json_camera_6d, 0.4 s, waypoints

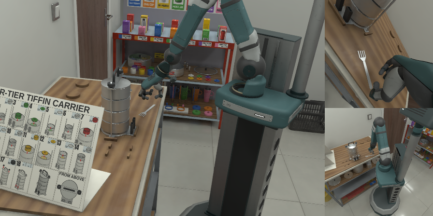R -48 -40 1575, 10 77 63, -99 11 3, 14, tips 17 26 106, 17 67 108, 7 44 74. Base. Camera 1620, 6 -89 -45
{"arm": {"position": [-0.048, -0.040, 1.575], "rotation": [0.047, 0.630, -0.775, -0.994, 0.106, 0.026], "gripper": 0.014, "thumb": [0.017, 0.026, 0.106], "index": [0.017, 0.067, 0.108], "middle": [0.007, 0.044, 0.074]}, "base": [0.000, 0.000, 0.000]}

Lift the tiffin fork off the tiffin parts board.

{"arm": {"position": [-0.049, -0.042, 1.565], "rotation": [0.606, 0.565, -0.559, -0.772, 0.586, -0.245], "gripper": 0.015, "thumb": [0.017, 0.026, 0.107], "index": [0.017, 0.067, 0.108], "middle": [0.007, 0.044, 0.074]}, "base": [0.000, 0.000, 0.000]}
